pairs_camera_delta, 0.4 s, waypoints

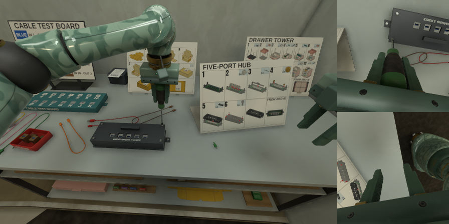R 335 46 295, 0 74 67, -5 67 -74, 38. L -26 -46 448, -1 73 68, -100 -7 6, 29. Base. Camera 466, 0 -74 -68

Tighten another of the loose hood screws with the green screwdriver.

R: position x=+0 y=+0 z=+0 | L: position x=+2 y=-1 z=-1 rotation rx=+0.1 ry=-37.2 rz=-34.7 grip=-10 | base forward=+0 left=+0 turn_left=+0.0
